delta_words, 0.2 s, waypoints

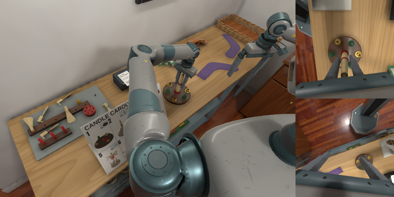R 529 560 605, 0 100 0, -98 0 -18, 128. L 274 786 708, 1 100 0, -74 0 67, 38. Base. Camera 885, 7 80 59, 100 -9 0

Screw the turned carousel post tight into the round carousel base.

R right 0 tipaway 0 L up 2 near 1 ccw 17 B500500500
